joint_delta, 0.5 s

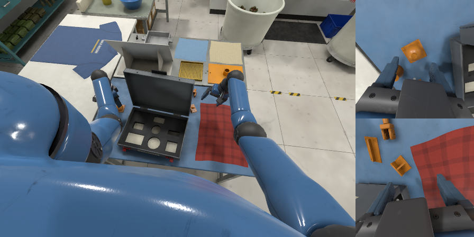R joints -15 43 43 20 -84 6, 641 10 137, -4 34 -94, 11 -93 -34, 94. L joints 43 29 61 0 -90 -66, 465 576 86, 0 0 -100, -39 -92 0, 68. Torso joints 781. Base. Camera 91 22 888, 44 16 -89, 34 -94 0

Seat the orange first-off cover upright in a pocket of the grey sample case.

R499497504499500501500 L501505459500537499500
